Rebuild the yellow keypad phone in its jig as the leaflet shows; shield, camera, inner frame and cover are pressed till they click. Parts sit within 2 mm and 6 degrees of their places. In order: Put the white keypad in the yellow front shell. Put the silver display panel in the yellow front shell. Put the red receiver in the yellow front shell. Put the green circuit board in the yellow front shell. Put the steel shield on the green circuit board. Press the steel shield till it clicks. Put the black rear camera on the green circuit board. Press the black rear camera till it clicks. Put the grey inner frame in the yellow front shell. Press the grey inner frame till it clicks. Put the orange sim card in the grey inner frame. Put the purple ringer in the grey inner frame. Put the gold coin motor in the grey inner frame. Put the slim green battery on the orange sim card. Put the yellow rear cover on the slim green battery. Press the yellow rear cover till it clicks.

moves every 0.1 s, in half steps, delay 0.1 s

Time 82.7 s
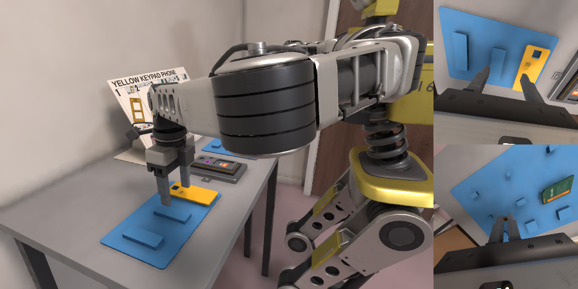C523 R527580477500600500436500423011e577512524 L478580368500600500543500590066e513513306

R448484405500488500500
R445496399499486502500
R446500398499486502500
R447502396500486500500
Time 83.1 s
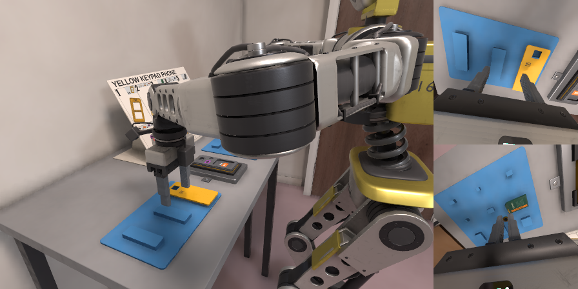C523 R516576457500600500444500417011e558512511 L478580368500600500543500590066e513513306

R446500398500484500500
R445500396499484502500
R447504401499486502500
R453512411499490502500
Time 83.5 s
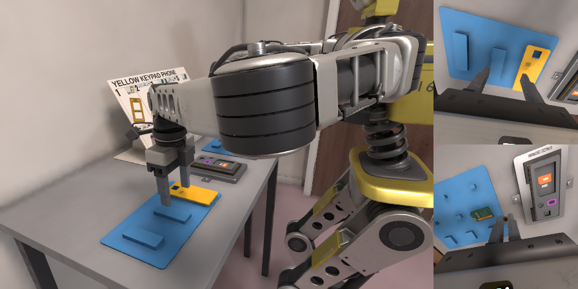C523 R504576435501600500453501412011e543514491 L478580368500600500543500590066e513513306

R461520427499492502500
R475528457
R488530486
R496520499
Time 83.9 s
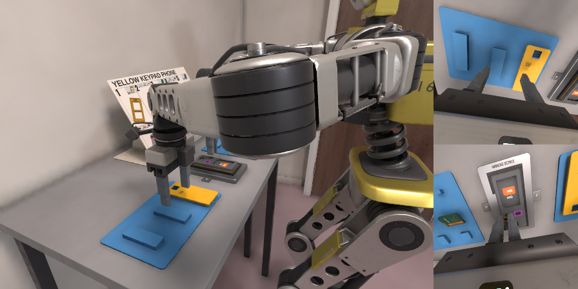C523 R497581422501600500457500410011e539517480 L478580368500600500543500590066e513513306

hold
hold
hold
R502502501
R502506501
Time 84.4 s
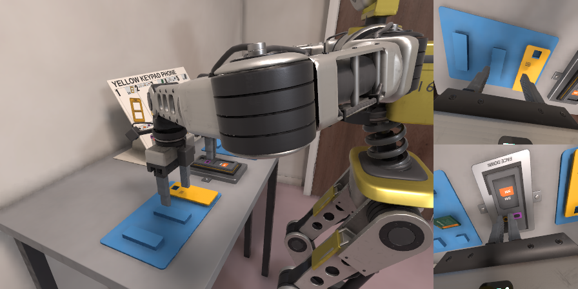C523 R497582422500600500457500410011e539517480 L478580368500600500543500590066e513513306

hold
hold
hold
R500500500500498500510
